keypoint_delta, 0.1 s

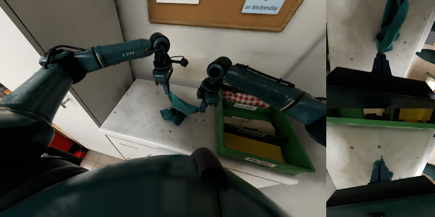R 189 405 356, 1 100 3, 0 3 -100, 2. L 19 354 419, 16 99 -2, -28 2 -96, 2. Base. Camera 510, 0 75 66, 100 0 0

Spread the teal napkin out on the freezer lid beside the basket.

R511478503502500508498501499 L507489502492501502494500511 B500500500
